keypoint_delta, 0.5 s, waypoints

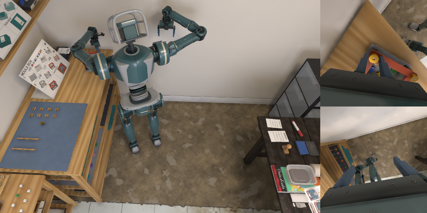R 49 1115 1540, -1 100 1, 100 1 -6, 110. L -571 1323 1596, 0 100 0, 45 0 -89, 32. Base. Camera 1402, 0 81 59, 100 0 0

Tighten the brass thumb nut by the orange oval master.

L500500500529501546473501454 B500500500
